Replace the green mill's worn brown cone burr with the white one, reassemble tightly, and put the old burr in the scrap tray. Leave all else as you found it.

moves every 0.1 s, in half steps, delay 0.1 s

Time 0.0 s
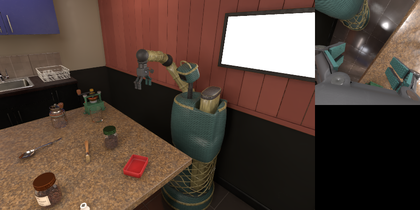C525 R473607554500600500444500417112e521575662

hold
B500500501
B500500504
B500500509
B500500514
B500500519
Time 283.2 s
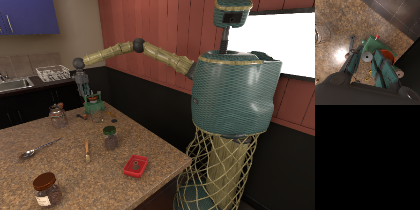C525 R355622562500600500536500593034e462538612

R502500499500396500500
R500498497500396500500
R500498497500396500500
R502498499500396500500
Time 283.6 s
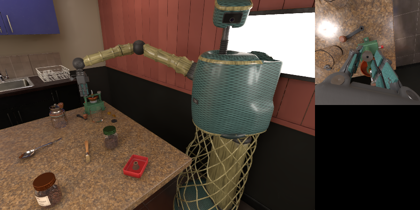C525 R355622562500600500461500592034e462542614

R502500499501396502500
R502500499501396502500
R502498499500396500500
R503498497500416500466
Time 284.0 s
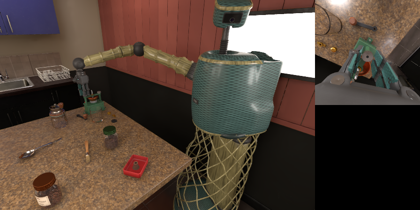C525 R355622562500600500408500538034e462545616

R502500499500454500500
R502500499500490500500
R502498499500514500500
R502498499500538500500
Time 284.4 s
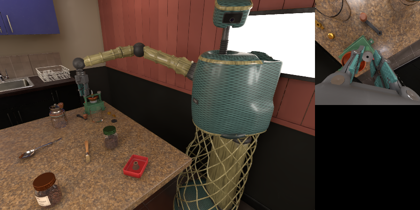C525 R355622562499600500403500523027e462546616

R502498499500572500500
R502500499500596500500
R502498499500604500500e500478487
R502498499499604498500
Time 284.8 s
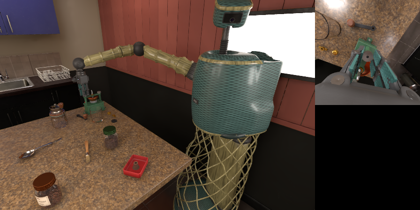C525 R355622562499600500436499576027e462543615

R502498499499604498500
R502498499499604498500
R502498499499604498500
R502498499498604501500
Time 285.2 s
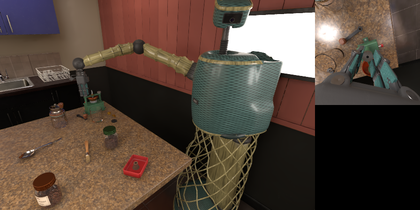C525 R355622562500600501507499600027e462539612

R502498499498604501500
R502498499498604501500
R502498499498606501500
R502498499498608501500
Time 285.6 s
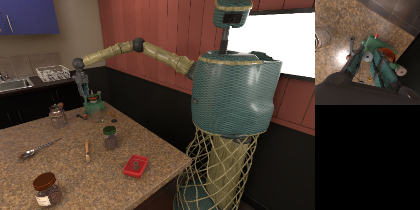C525 R355622562500600501576499565027e462535609

R503498500498608501500
R503498500498608501500
R503498500498608501500
R503498500501610502500
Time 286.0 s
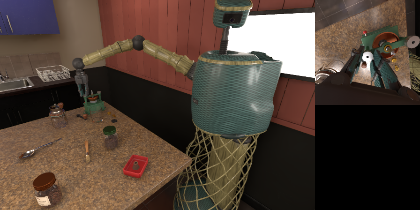C525 R355622562500600500600500491027e462531606

R503498500500610500500
R503498500500604500500
R503498500500568500500
R503498500500526500500
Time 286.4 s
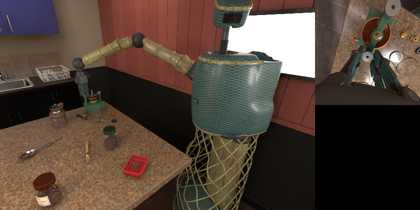C525 R355622562500600500570500429027e462526602

hold
hold
R502498499500502500510
R502498499500502500507
R502498499500490500500
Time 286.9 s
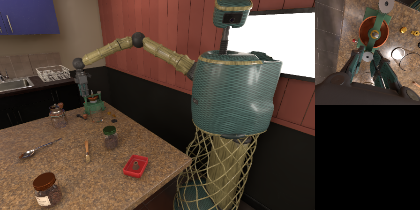C525 R355622562500600500568500426032e462526602

R503498497500472500500
R502500499501438502500
R502500499501408502500
R502500499500394500500
